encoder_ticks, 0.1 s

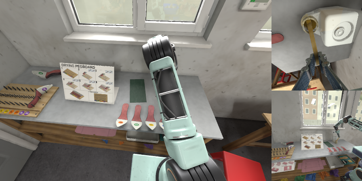R joints -21 59 -29 65 -5 61 97, 663 -61 175, 1 -48 -88, 100 1 0, 13. Torso joints 404. Base. Head 6 49. Camera -2 143 757, 66 7 -75, 10 -99 0
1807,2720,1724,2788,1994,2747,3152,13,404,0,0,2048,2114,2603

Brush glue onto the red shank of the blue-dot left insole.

1827,2711,1737,2799,2007,2731,3133,9,404,0,0,2048,2112,2602
